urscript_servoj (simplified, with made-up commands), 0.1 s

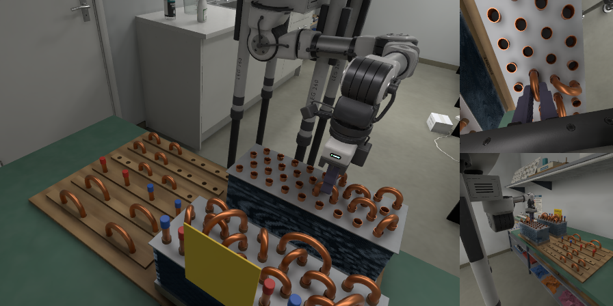R joints -93 97 83 97 82 96 84, 616 360 200, 0 0 -100, -100 -1 0, 12. Torso joints 673. Base. Camera 1113 415 596, -69 -41 -59, -55 83 7
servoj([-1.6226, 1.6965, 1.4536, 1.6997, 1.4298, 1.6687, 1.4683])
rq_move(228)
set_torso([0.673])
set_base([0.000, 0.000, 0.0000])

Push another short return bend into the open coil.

servoj([-1.6211, 1.6992, 1.4572, 1.7032, 1.4349, 1.6685, 1.4643])
rq_move(193)
